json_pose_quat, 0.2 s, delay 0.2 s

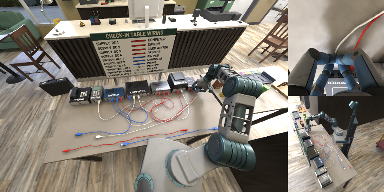R 683 -127 38, 12 6 -99, 33 94 10, 10, tips 0 -9 152, 8 0 152, 0 19 159, -19 0 160. Base. Head 16 54. Camera 9 183 719, 57 16 -81, 28 -96 0
{"arm": {"position": [0.683, -0.127, 0.038], "rotation": [0.057, 0.169, 0.983, 0.040], "gripper": 0.010, "thumb": [0.000, -0.009, 0.152], "index": [0.008, 0.000, 0.152], "middle": [0.000, 0.019, 0.159], "ring": [-0.019, 0.000, 0.160]}, "base": [0.000, 0.000, 0.000], "head": [0.279, 0.941]}

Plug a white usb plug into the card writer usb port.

{"arm": {"position": [0.678, -0.129, 0.037], "rotation": [0.066, 0.165, 0.983, 0.049], "gripper": 0.000, "thumb": [0.000, 0.002, 0.145], "index": [-0.013, 0.000, 0.137], "middle": [0.000, -0.020, 0.132], "ring": [0.022, 0.000, 0.132]}, "base": [0.000, 0.000, 0.001]}
